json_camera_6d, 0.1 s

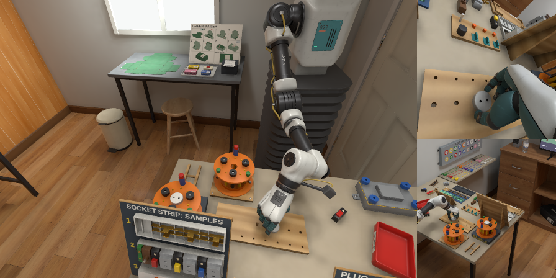R 206 274 678, 4 76 65, -68 50 -54, 24, tips 15 19 125, 15 74 126, 6 43 74, -10 40 66, -21 39 60. Base. Camera 685, -4 -76 -65
{"arm": {"position": [0.206, 0.274, 0.678], "rotation": [0.730, 0.428, -0.533, -0.683, 0.497, -0.536], "gripper": 0.024, "thumb": [0.015, 0.019, 0.125], "index": [0.015, 0.074, 0.126], "middle": [0.006, 0.043, 0.074], "ring": [-0.010, 0.040, 0.066], "little": [-0.021, 0.039, 0.060]}, "base": [0.000, 0.000, 0.000]}

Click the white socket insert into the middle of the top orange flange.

{"arm": {"position": [0.205, 0.275, 0.679], "rotation": [0.730, 0.428, -0.533, -0.683, 0.498, -0.535], "gripper": 0.007, "thumb": [0.015, 0.023, 0.124], "index": [0.015, 0.067, 0.126], "middle": [0.006, 0.043, 0.074], "ring": [-0.010, 0.040, 0.066], "little": [-0.021, 0.040, 0.060]}, "base": [0.000, 0.000, 0.000]}
